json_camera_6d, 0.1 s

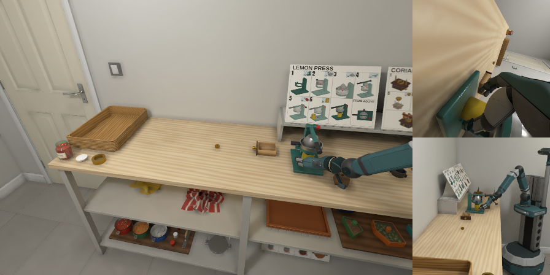R 481 114 1074, 24 -3 97, -97 -7 24, 69, tips 15 5 124, 21 88 125, 4 89 125. Base. Camera 725, -3 -85 -53
{"arm": {"position": [0.481, 0.114, 1.074], "rotation": [-0.064, 0.997, 0.048, -0.969, -0.074, 0.237], "gripper": 0.069, "thumb": [0.015, 0.005, 0.124], "index": [0.021, 0.088, 0.125], "middle": [0.004, 0.089, 0.125]}, "base": [0.000, 0.000, 0.000]}

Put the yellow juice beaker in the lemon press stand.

{"arm": {"position": [0.471, 0.132, 1.046], "rotation": [-0.043, 0.998, 0.045, -0.978, -0.051, 0.201], "gripper": 0.068, "thumb": [0.015, 0.004, 0.124], "index": [0.021, 0.088, 0.125], "middle": [0.004, 0.089, 0.125]}, "base": [0.000, 0.000, 0.000]}
